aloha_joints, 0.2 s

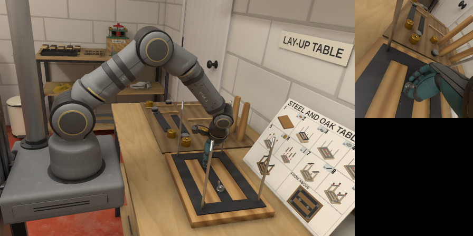R joints 1 41 2 97 30 40 -83, 489 66 46, -20 -21 -96, 44 86 -28, 18, tips 17 26 103, 20 59 105, 4 55 104. Torso joints 583. Base. Camera 90 -668 571, 32 86 -40, 95 -31 9
[0.013, 0.709, 0.037, 1.689, 0.532, 0.701, -1.448, 0.22, 0.017, 0.026, 0.103, 0.020, 0.059, 0.105, 0.004, 0.055, 0.104, 0.583, 0.000, 0.000, 0.000]

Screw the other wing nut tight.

[0.036, 0.752, 0.075, 1.598, 0.442, 0.839, -1.639, 0.02, 0.023, 0.031, 0.101, 0.020, 0.059, 0.105, 0.004, 0.049, 0.100, 0.583, 0.000, 0.000, 0.000]
